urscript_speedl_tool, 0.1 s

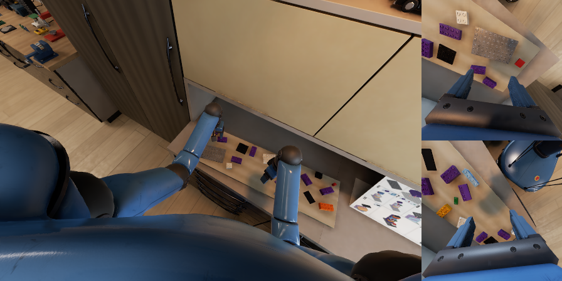R 282 761 257, 0 100 0, -87 0 -50, 77. L 15 774 498, 1 99 10, -99 -1 16, 77. Base. Camera 1711, 0 86 51, 100 0 0

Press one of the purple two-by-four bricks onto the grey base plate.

speedl(in_tool([-0.001, -0.001, 0.095, 0.00, 0.00, 0.00]), a=5) # right
rq_move(46) # right
speedl(in_tool([0.010, 0.000, 0.094, 0.00, 0.00, 0.00]), a=5) # left
rq_move(46) # left
set_base([0.000, 0.000, 0.00])
